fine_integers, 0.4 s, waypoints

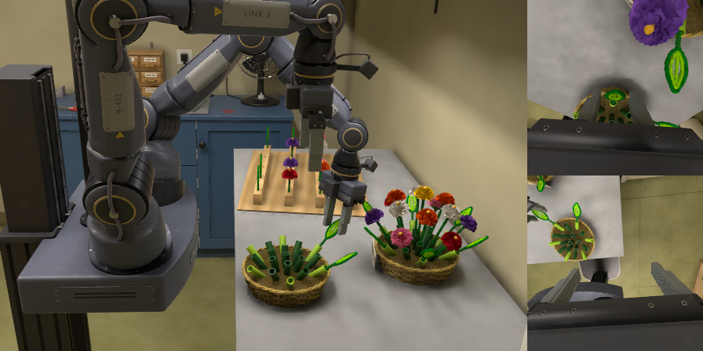R 390 -217 1203, 0 0 -100, 0 -100 0, 110. L 501 50 923, -13 -7 -99, 50 -87 0, 42. Base. Camera 256 -1080 1512, 6 92 -38, 100 -6 2
38986,-21746,120349,-31409,24,26,11000,50092,4974,92269,29904,7988,-2204,4249,0,0,0

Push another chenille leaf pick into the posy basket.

38938,-21735,120357,-31416,25,29,11000,49669,10948,96799,29884,8528,-2001,2249,16,11,3
